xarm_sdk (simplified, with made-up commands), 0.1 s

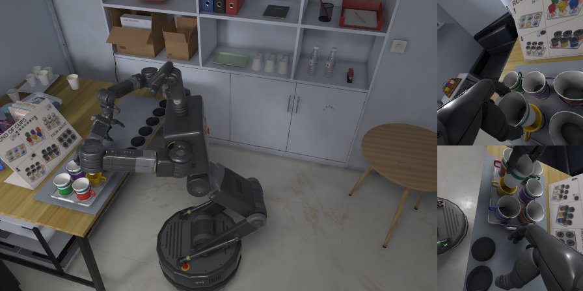R 408 -248 904, -36 -29 -89, 68 57 -46, 78, tips 15 0 124, 24 93 126, 6 93 126, -10 40 66, -22 39 59. L 501 -25 919, 0 0 -100, -91 -42 0, 63, tips 15 -8 125, 24 -86 125, 6 -85 125, -10 -41 64, -22 -39 58. Base. Camera -85 1235 2094, -3 -75 -66, -100 5 -1
right.set_servo_cartesian([408.0, -248.0, 904.0, -152.7, -0.5, 129.9])
right.set_gripper_position(694)
right.move_thumb(14.7, -0.2, 124.2)
right.move_index(24.2, 93.3, 125.7)
right.move_middle(6.2, 93.1, 125.5)
right.move_ring(-9.7, 40.0, 66.1)
right.move_little(-21.5, 39.3, 59.4)
left.set_servo_cartesian([501.5, -24.9, 918.8, -179.9, 0.0, -65.1])
left.set_gripper_position(556)
left.move_thumb(15.2, -7.9, 124.6)
left.move_index(23.7, -86.3, 125.4)
left.move_middle(6.3, -85.1, 125.5)
left.move_ring(-9.9, -40.6, 64.2)
left.move_little(-21.5, -39.4, 58.1)
base.move(0.0, 0.0, 0.0)

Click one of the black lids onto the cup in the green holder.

right.set_servo_cartesian([398.1, -246.2, 895.1, -157.8, -0.8, 142.5])
right.move_thumb(14.7, -0.1, 124.2)
right.move_index(24.1, 93.5, 125.7)
right.move_middle(6.1, 93.3, 125.5)
right.move_ring(-9.7, 40.1, 65.4)
right.move_little(-21.4, 39.3, 59.4)
left.set_servo_cartesian([501.3, -25.0, 918.9, -180.0, 0.0, -65.0])
left.set_gripper_position(543)
left.move_thumb(15.5, -9.4, 124.6)
left.move_index(23.7, -87.4, 125.4)
left.move_middle(6.3, -83.8, 125.2)
left.move_ring(-10.0, -40.9, 64.1)
left.move_little(-20.7, -39.4, 57.6)
